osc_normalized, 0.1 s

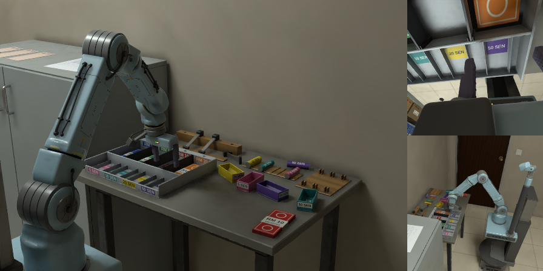R 562 127 89, 10 2 -100, 4 -100 -2, 72. Base. Camera -616 -1030 724, 73 60 -32, 63 -78 -1

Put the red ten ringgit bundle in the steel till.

[-0.031, -0.143, 0.001, -0.002, -0.016, 0.006, -1.00, 0.000, 0.000, 0.000]
